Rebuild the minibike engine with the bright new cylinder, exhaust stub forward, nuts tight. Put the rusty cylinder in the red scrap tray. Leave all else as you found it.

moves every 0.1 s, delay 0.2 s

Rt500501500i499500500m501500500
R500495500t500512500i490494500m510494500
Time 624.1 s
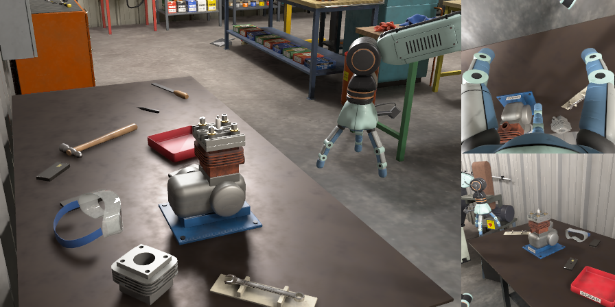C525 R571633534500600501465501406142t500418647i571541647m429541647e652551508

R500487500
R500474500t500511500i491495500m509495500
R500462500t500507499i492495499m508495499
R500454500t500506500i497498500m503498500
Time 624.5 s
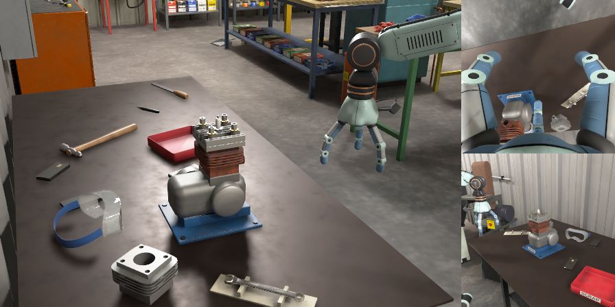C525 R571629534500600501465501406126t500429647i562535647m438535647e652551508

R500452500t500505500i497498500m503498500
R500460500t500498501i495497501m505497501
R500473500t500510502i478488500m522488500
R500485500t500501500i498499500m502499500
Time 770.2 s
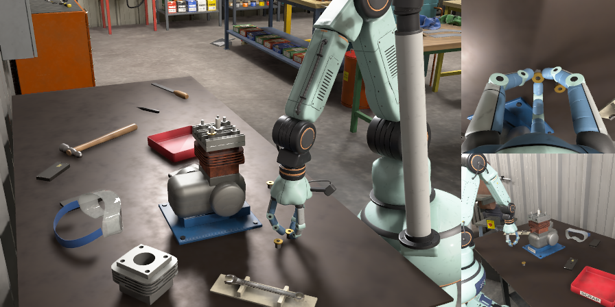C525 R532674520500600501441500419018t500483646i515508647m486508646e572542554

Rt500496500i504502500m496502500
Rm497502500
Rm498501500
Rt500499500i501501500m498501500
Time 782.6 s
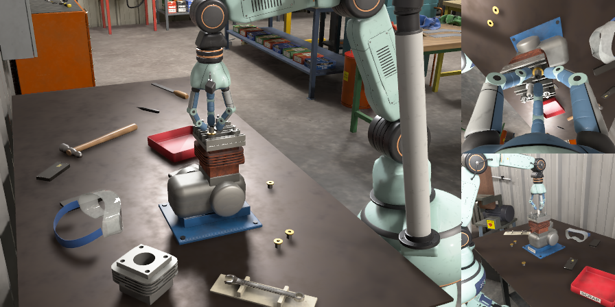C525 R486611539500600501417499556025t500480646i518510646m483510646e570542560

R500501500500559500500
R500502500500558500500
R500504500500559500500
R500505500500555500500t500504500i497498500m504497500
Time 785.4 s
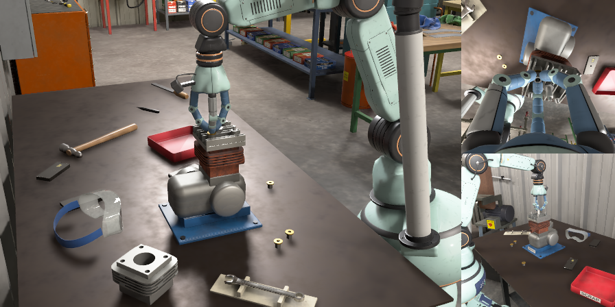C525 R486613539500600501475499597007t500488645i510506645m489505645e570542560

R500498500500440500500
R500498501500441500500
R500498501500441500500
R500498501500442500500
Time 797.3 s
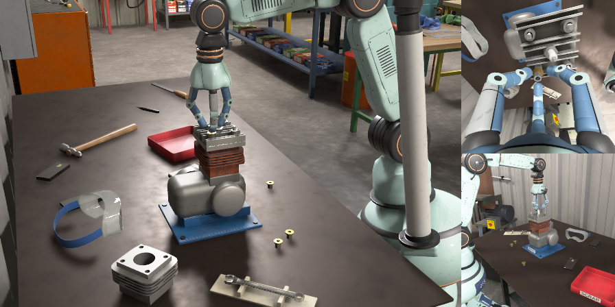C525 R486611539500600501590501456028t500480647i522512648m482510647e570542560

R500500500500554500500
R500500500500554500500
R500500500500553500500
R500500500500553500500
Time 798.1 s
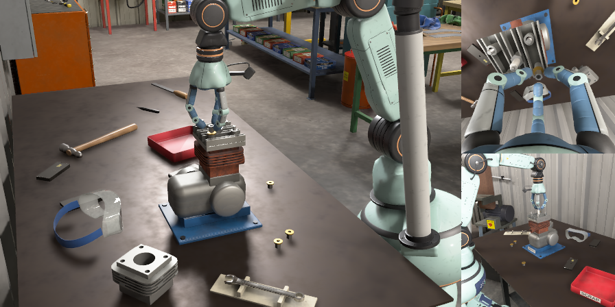C525 R486611539499600501452500412025t500480647i518510647m482510647e570542560

R500504500500554500500
R500505500500549500500t500505500i495497500m505497500
R500503500500532500500
Rt500506500i495497500
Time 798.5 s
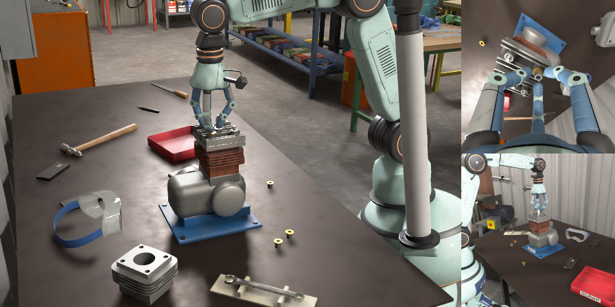C525 R486612539499600501401499484025t500480647i518510647m482510647e570542560

Rt500501499i498499499m502499499
Rt500507497i491495496m508495496
Rt500502500i497499500m503498500
Rt500508497i490495495m509495495
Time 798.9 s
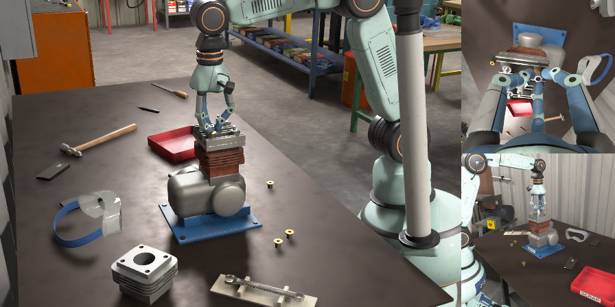C525 R486612539499600501400499502014t500486647i513507647m487508647e570542560

Rt500514493i482490488m517490489
Rt500519489i476486482m523487483
Rt500515492i481489487m518490488
Rt500511494i486492491m513493492
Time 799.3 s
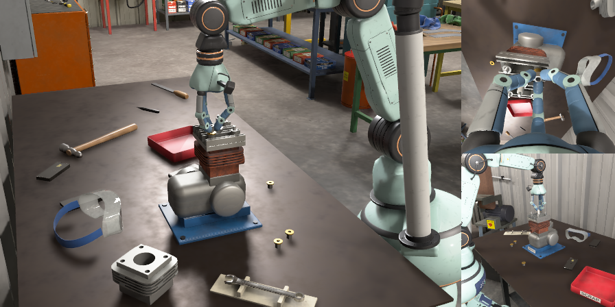C525 R486612539499600501400499502008t500488646i510506646m490506645e570542560

Rm513492492
Ri486491491
Ri485491490m514492491
hold
R500501500
Rt500512493
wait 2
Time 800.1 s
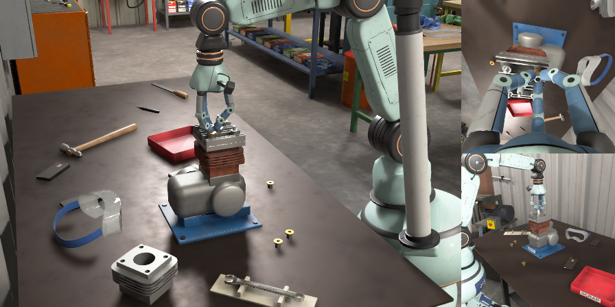C525 R486613539499600501400499502008t500488646i510506646m490506645e570542560

R500500500500478500500t500513493i484490489m515492490
R500500500500456500500
R500500500500447500500t500514492i483489488m517491489
R500500500500446500500t500516491i480488486m519489487
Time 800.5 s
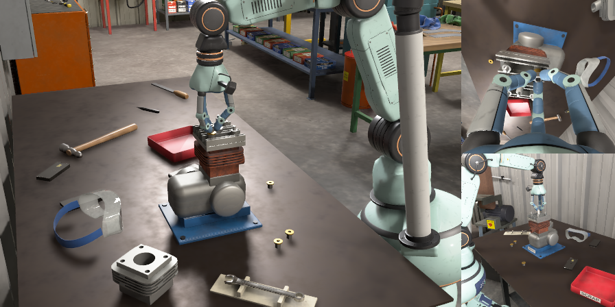C525 R486613539499600501401499489008t500488645i510506645m490506645e570542560

R500500500500445500500t500518489i478487484m521488485
R500500500500446500500t500519489i477486483m522487484
R500500500500447500500
R500500500500447500500
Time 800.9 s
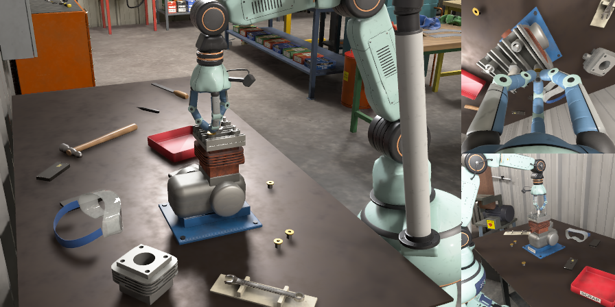C525 R486613539499600500448500415007t500488645i510505645m491506645e570542560

R500500500500446500500
R500500500500446500500
R500500500500446500500
R500500500500447500500
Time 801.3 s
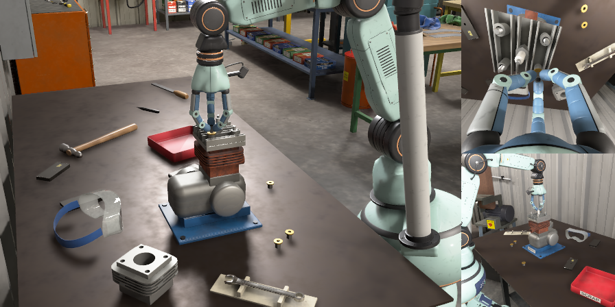C525 R486613539499600500514500401007t500489645i510505645m491506645e570542560

R500500501500446500500
R500499501500447500500
R500499500500446500500
R500498500500449500500
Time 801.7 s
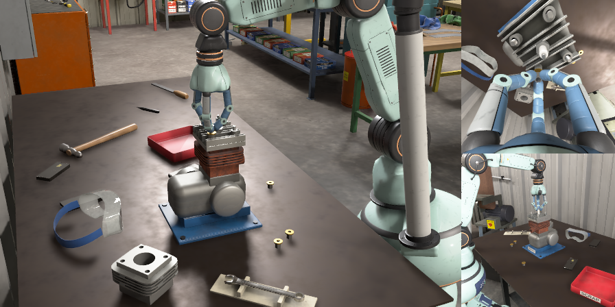C525 R486613539500600500581500442007t500489645i510505645m491506645e570542560

R500498501500469500500
R500497501
R500498500500498501500t500516490i479488485m519488487
Rt500513493i484490489m514491491
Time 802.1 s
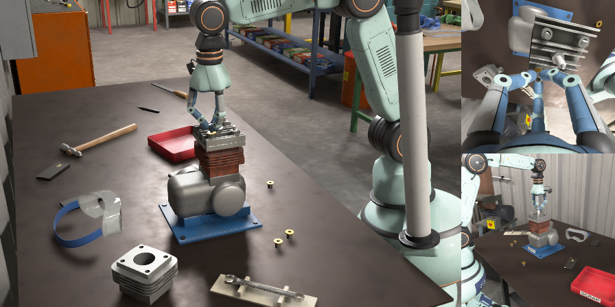C525 R486612539500600500600500507007t500489645i510505645m491506645e570542560

hold
hold
R500497500
R500493500
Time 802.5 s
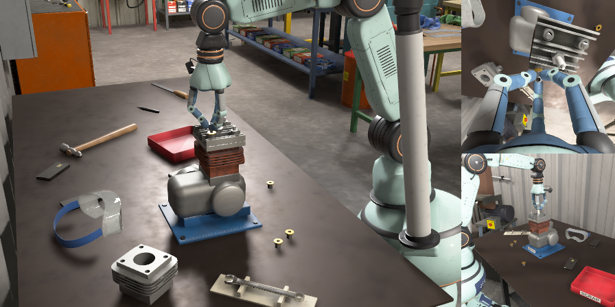C525 R486612539499600500600501507007t500488645i510506646m490506645e570542560

R500492500
R500493500
R500495500
hold
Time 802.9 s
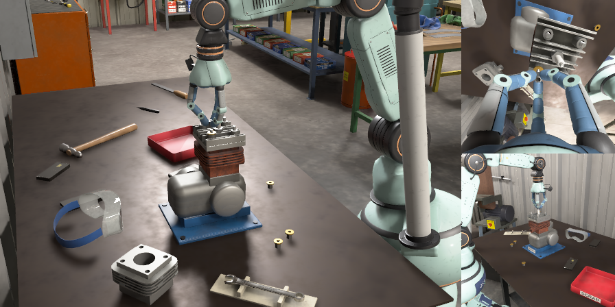C525 R486609539499600500600501507007t500488645i510505645m490506645e571542560

hold
hold
R500494500500504500500
R501488502500509500500
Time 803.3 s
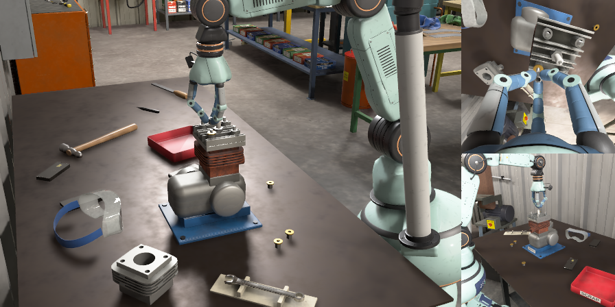C525 R486608539499600500600501507007t500488645i510505645m490506645e571542560

R506489511500518500500
R512493522500527500500
R518496535500536500500t500514492i482489488m516491490
R523499543500544500500t500516491i480488486m518489488
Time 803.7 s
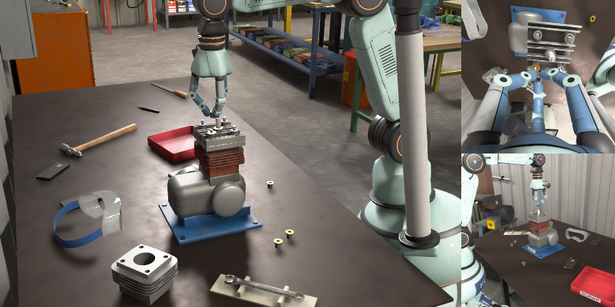C525 R488604542499600501599501487007t500488645i510505645m490506645e572541561

R526502547500547499500t500518489i478487484m521488486
R526504549500548499500t500519488i477486482m522487484
R526507550501549500500
R525511547501550500500
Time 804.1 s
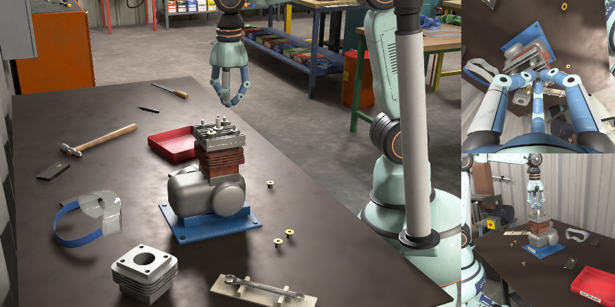C525 R498604561499600500570500429007t500489645i510505645m490506645e583538565

R522523541500552500500
R517535533500554499500
R512546523501553499500
R508551515501549499500
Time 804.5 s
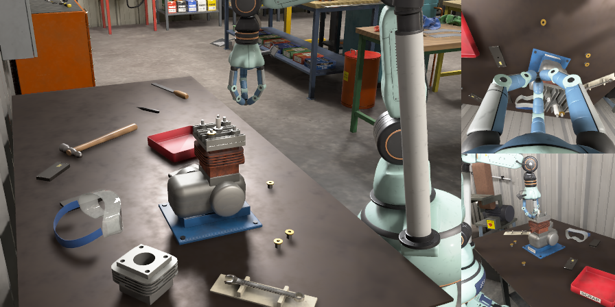C525 R509612580499600500500500400007t500489645i510505645m490506645e593536565

R507555512501549500500
R506554511501549500500
R506553511500548500500
R506554511500549500500
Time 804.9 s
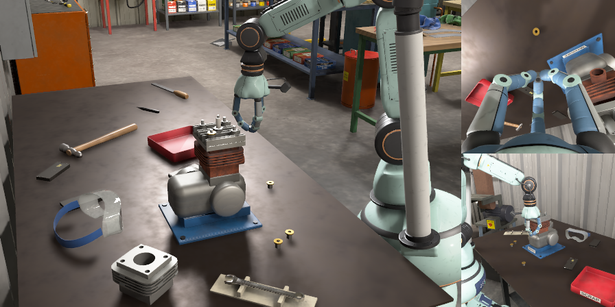C525 R512635587499600501432500427007t500489645i510505645m490506645e590537565

R506553511500548500500
R505550510500545501500
R504544508501539501500
R503535505501531500500
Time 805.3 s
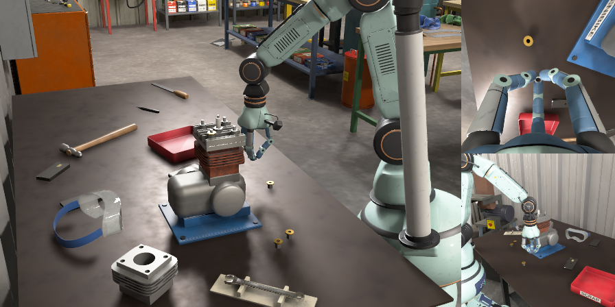C525 R515661592499600500400499499007t500489645i510505645m490506645e576540570

R502525502500523500500
R500514500500514500500
R500506500500507500500t500516490i480488485m519489487
Rt500513493i484490489m514491491
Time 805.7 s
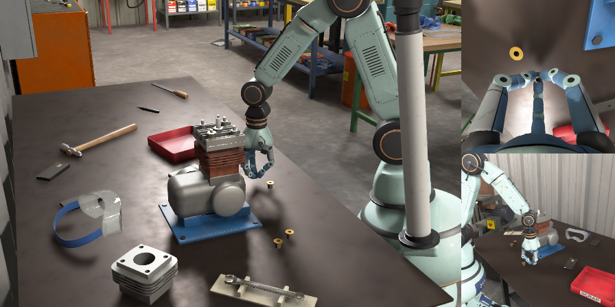C525 R516673593500600501406499534007t500489645i510505645m490506645e569544573

hold
R500500500
hold
R500503500
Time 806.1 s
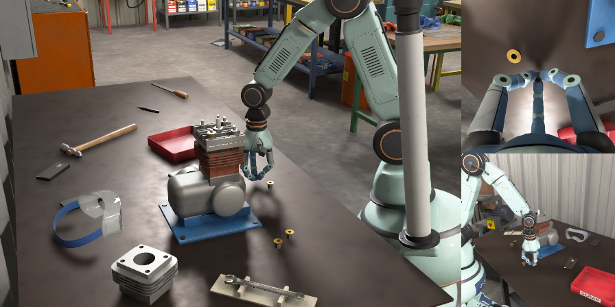C525 R516673593500600501407500536007t500488645i510506645m490506645e568544573

R500505500
R500505500
R500504500
hold
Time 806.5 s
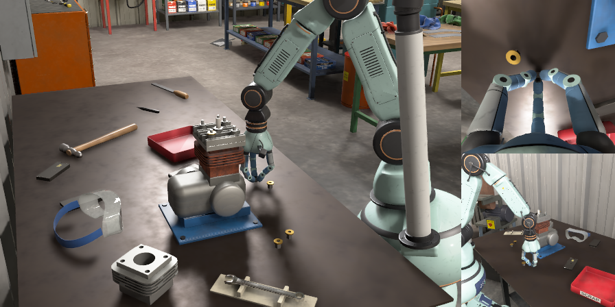C525 R516675593500600501407500536007t500488645i510506645m490506645e567544573

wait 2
Rt500507497i491495496m508496496
Rt500501500i499500500m501500500
Rt500498500i502501500m498501500
Rt500496500i503502500m496502500
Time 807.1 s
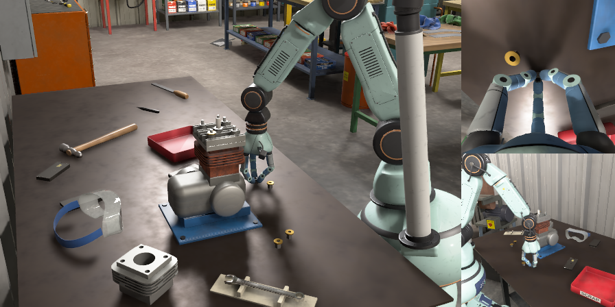C525 R516675593500600501407499536008t500488646i510506646m490506645e567545574

Rt500494500i505503500m495503500
Rt500493500i506503500m494503500
Rt500496500i504502500
Rm497501500
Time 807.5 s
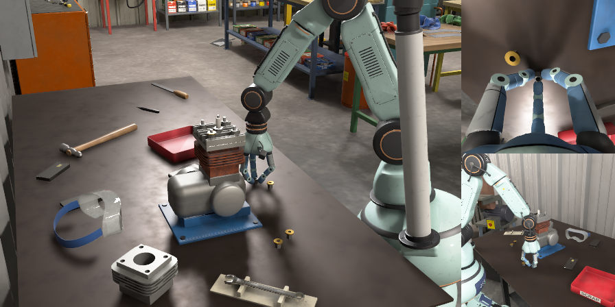C525 R516675593500600501407499536015t500484646i513508646m487508646e567545574

Rt500500501m499501501
hold
Rm500500501
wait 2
R500494500t500498500i502502501m498501500
R500486499
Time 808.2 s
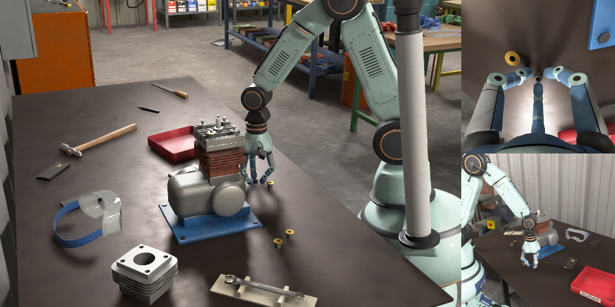C525 R516675593500600501407500536024t500480647i517510646m482510647e567545574

R498475497500499501500
R497466495500498500500
R496456492500498500500
R495451490500497500500
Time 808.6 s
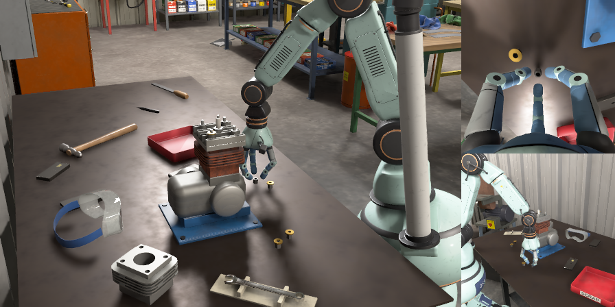C525 R516667593499600501406499535028t500478647i519511647m481511647e574541571

R494449490500497500500
R494448490500497499500
R494449490500497499500
R494449490500497500500
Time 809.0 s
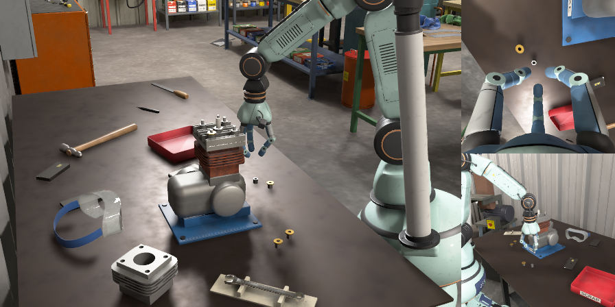C525 R514649589499600501405498532029t500478647i519511647m480511647e584538567

R494448489499497500500
R494449488499497500500
R490452482500496499500
R486458475500496499500
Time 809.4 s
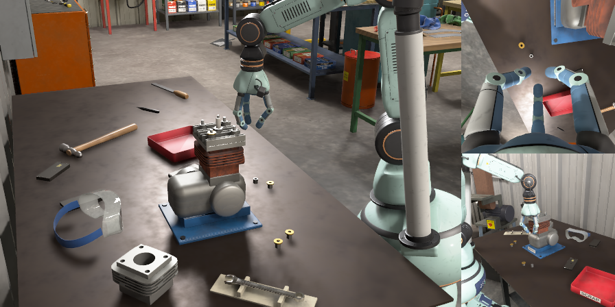C525 R511623584499600501404499527029t500478647i519511647m480511647e594536564

R481470466500496500500
R477481458500497500500
R474489454499497500500
R474494453499497500500
